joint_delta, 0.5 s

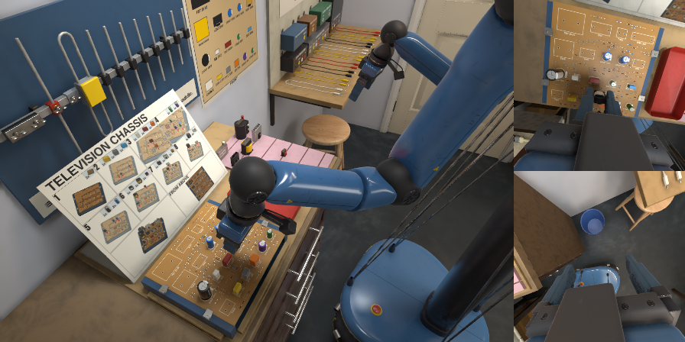R joints -10 -3 122 -3 -102 9, 456 -159 117, 30 0 -96, 0 -100 0, 94. L joints 58 16 101 11 -106 -42, 369 594 130, 26 5 -97, 21 -98 1, 24. Torso joints 811. Base. Camera 64 842 707, 49 -53 -69, -76 -64 -4

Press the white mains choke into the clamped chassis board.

L597561362511559394476 B500500500
